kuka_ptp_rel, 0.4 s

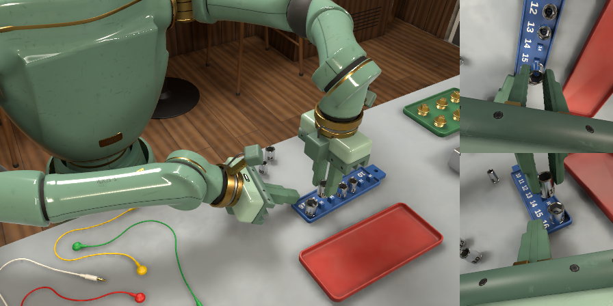R joints 95 12 -87 80 -102 30 -18, 631 155 24, 26 85 -46, 96 -29 0, 0. L joints 115 27 -87 68 132 -119 -12, 667 196 62, 0 0 -100, 100 -5 0, 20. Torso joints 136. Camera 1001 -233 575, -62 44 -65, 58 82 0

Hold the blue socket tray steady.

L: PTP_REL {A1 -2.26, A2 0.23, A3 0.31, A4 0.54, A5 -2.74, A6 2.15, A7 -1.02}
L: GRIP(0.0)
